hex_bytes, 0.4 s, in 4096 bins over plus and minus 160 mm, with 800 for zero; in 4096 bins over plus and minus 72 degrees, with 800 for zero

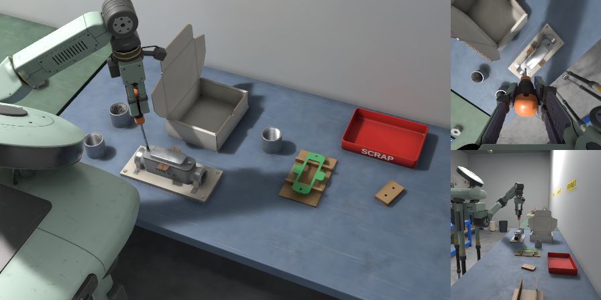R -258 1009 1126, 0 100 0, 30 0 -95, 31. Base. Camera 1249, -3 72 69, 100 5 0

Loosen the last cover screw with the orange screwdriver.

82181B7FE7FB7F6253FFF800800800
